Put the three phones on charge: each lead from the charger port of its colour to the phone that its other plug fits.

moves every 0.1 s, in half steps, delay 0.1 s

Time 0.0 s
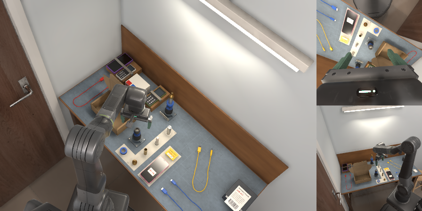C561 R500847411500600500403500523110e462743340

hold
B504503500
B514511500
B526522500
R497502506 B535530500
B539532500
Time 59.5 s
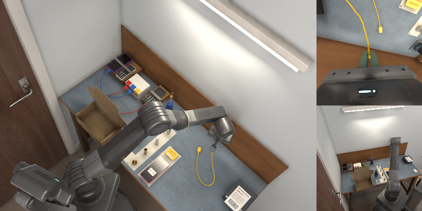C561 R601872408512597522412500548008e511769378

R497360506515524490500
R496358505515522490500
R496358502515520490500
R496360500514518488500
R494358501514514488500
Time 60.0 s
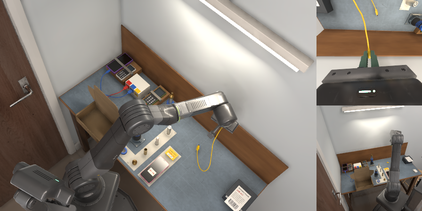C561 R601833409526591531424500565008e495756371

R491358500512510489500
R488362499512508489500
R480372504509506491500
R472380511507504492500
R463394520
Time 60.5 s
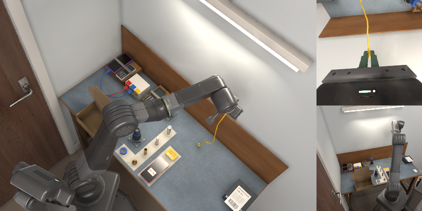C561 R597797410538585537430500571008e483750366

R454406524
R443418533
R435428539499500503500
R426438548496500505500
R419452557493500508500
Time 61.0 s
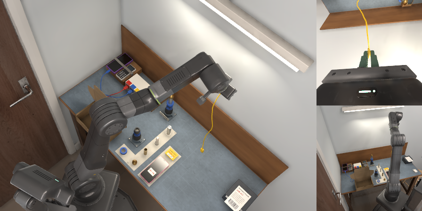C561 R583774418538584537430500572008e475747367

R409464564493500508500
R401476569491498509500
R392492573490498510500
R389504577490500512500
R390516574489500513500
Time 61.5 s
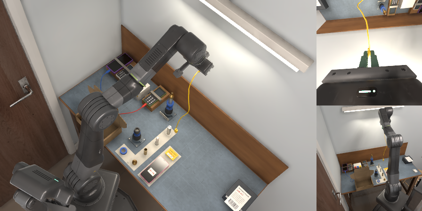C561 R557767437531590530430500572008e466746372

R393526572487500514500
R399538570487500514500
R401546566488498516500
R405552560490498515500
R412558556489500513500
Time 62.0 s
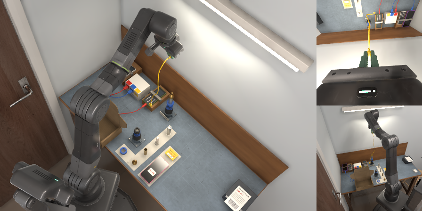C561 R529777457519596519430500571008e460747378

R420562549489500513500
R428562543489500513500
R439560535490500512500
R448560530490500512500
R457556525490500512500
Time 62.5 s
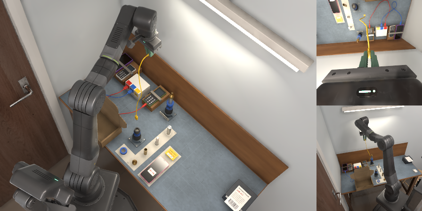C561 R510794469509599508430500572008e458749386

R466550521491500509500
R473542514493500508500
R478532509495500507500
R483522507496500505500
R488514504
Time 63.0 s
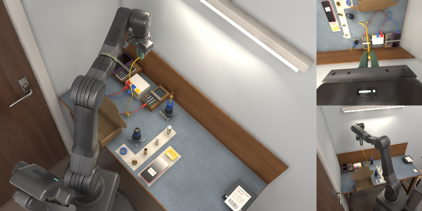C561 R502806474501600501430500572008e458751392

R494508501
hold
R499498498
hold
hold
